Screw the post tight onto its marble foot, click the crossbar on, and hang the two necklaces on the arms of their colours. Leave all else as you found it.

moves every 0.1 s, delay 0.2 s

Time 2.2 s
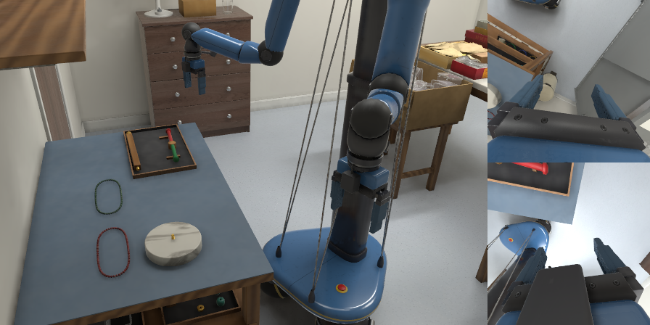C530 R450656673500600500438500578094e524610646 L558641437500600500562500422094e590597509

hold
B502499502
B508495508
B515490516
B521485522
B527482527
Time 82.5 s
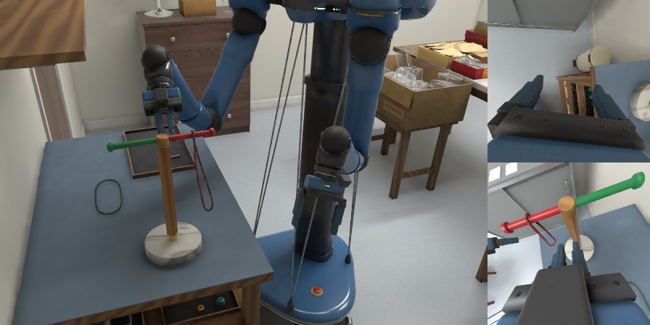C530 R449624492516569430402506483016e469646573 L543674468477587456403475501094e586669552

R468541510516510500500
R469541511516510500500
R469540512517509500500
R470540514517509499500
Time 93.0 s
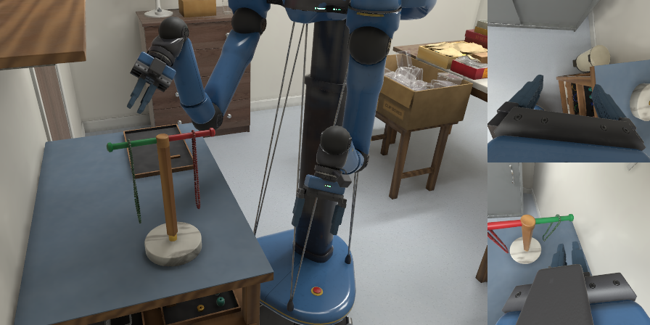C530 R433600494464559428418443495016e470639563 L543674468477587456403475501094e586669552

R498498525497501502540
R499499511499500501540
R500500502500500500540
R500500499500500500538
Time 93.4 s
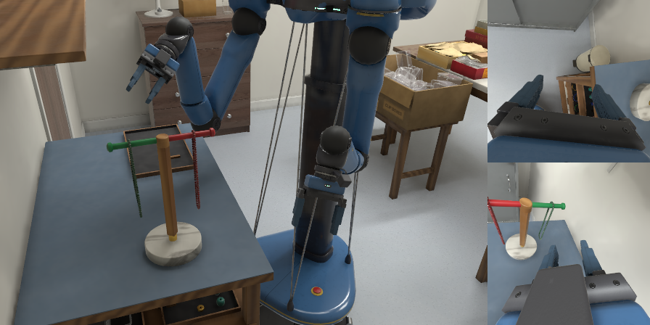C530 R432598510461550423420440501053e468646573 L543674468477587456403475501094e586669552

hold
hold
hold
hold
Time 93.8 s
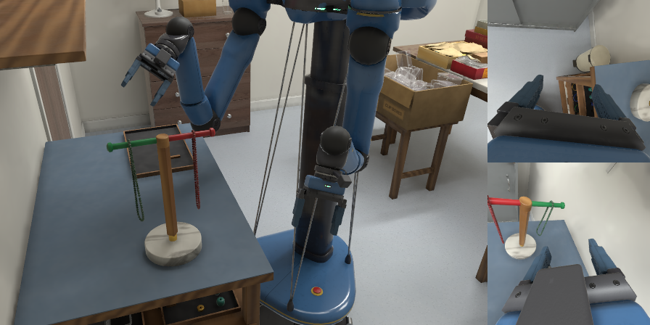C530 R432598510461550423420439501083e468646573 L543674468477587456403475501094e586669552

hold
hold
hold
hold
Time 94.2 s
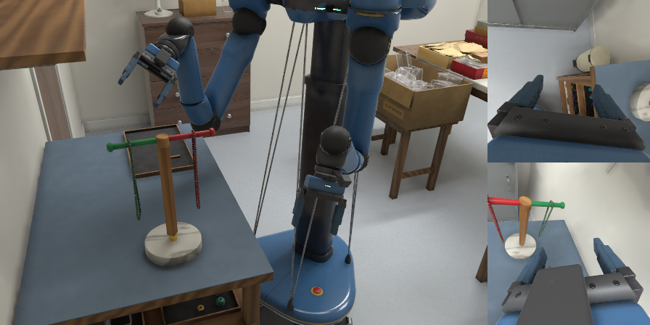C530 R432598511461550423420439501094e468646573 L543674468477587456403475501094e586669552

hold
hold
hold
hold
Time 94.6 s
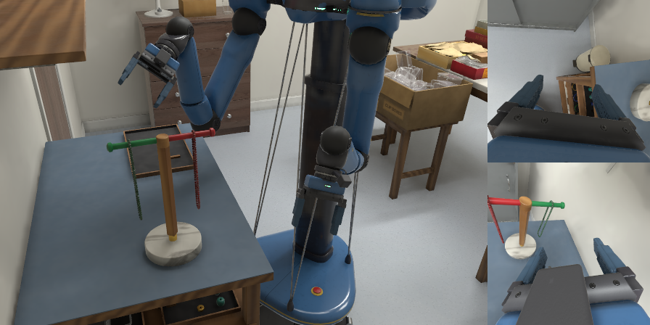C530 R432598511461550423420439501094e468646573 L543674468477587456403475501094e586669552

hold
hold
hold
hold
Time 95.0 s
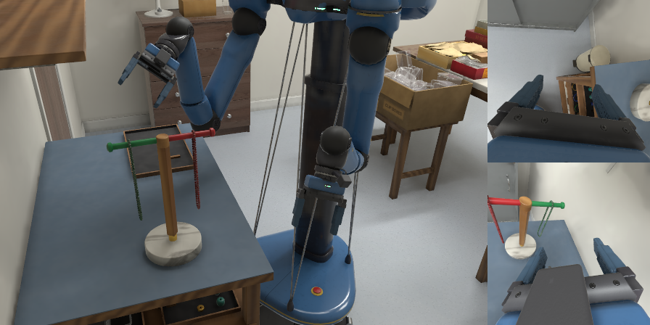C530 R432598511461550423420439501094e468646573 L543674468477587456403475501094e586669552

hold
hold
hold
hold
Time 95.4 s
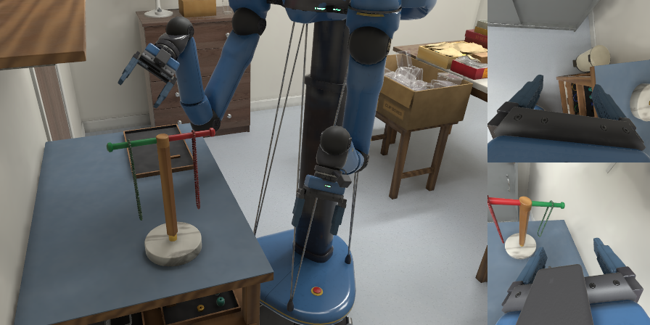C530 R432598511461550423420439501094e468646573 L543674468477587456403475501094e586669552

done
